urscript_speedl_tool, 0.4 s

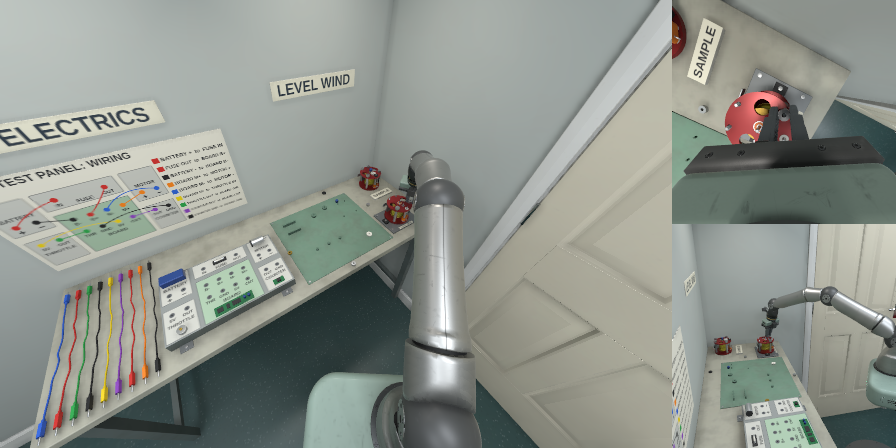R 324 617 755, 12 96 24, 90 0 -43, 15. Head 2 45. Camera 719, 0 71 70, 100 0 0

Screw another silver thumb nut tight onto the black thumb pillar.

speedl(in_tool([-0.001, 0.003, 0.000, -0.48, -0.01, 1.74]), a=5)
rq_move(254)
set_head([0.00, 0.00])
